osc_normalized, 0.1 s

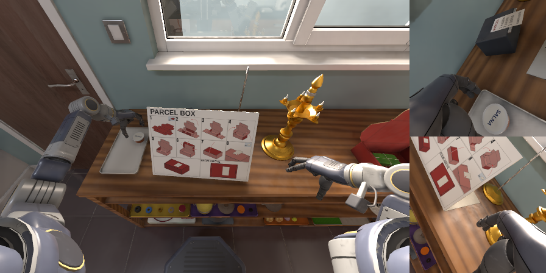R 316 -329 153, 0 0 -100, 87 50 0, 96, tips 15 -10 124, 23 103 125, 7 104 125, -10 40 66, -21 39 60. L 615 349 83, 0 0 -100, -85 53 0, 80, tips 15 1 125, 24 -94 126, 7 -94 126, -10 -40 66, -21 -39 60. Base. Head 0 50. Camera 110 0 632, 64 0 -77, 0 -100 0

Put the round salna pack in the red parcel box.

[0.000, 0.000, 0.000, 0.000, 0.000, 0.000, -1.00, 0.000, 0.000, 0.000, 0.000, 0.000, 0.000, 0.000, 0.000, 0.000, 0.000, 0.000, 0.000, 0.000, 0.000, 0.000, 0.000, 0.002, -0.100, 0.000, 0.000, 0.000, -0.51, 0.000, -0.009, 0.000, 0.000, 0.009, 0.000, 0.000, 0.010, 0.000, 0.000, 0.000, 0.000, 0.000, 0.000, 0.000, 0.000, 0.000, 0.000, 0.000, 0.000]
